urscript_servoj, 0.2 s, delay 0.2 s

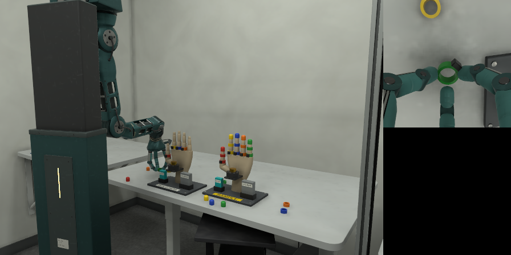R joints 16 1 93 28 -67 122, 431 -61 41, 1 -8 -100, -82 -58 4, 24, tips 0 -22 152, 20 12 152, -13 8 150. Torso joints 740. Base. Camera -947 -744 459, 93 34 -14, 34 -94 0
servoj([0.2756, 0.0113, 1.6184, 0.4960, -1.1777, 2.1365])
rq_move(214)
set_thumb([0.000, -0.022, 0.152])
set_index([0.020, 0.012, 0.152])
set_middle([-0.013, 0.008, 0.150])
set_torso([0.740])
set_base([0.000, 0.000, 0.0000])

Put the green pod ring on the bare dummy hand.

servoj([0.1753, -0.0148, 1.7749, 0.3567, -1.3518, 1.7847])
rq_move(241)
set_thumb([0.000, -0.017, 0.151])
set_index([0.013, 0.008, 0.149])
set_middle([-0.012, 0.007, 0.149])
set_base([0.000, 0.000, 0.0005])
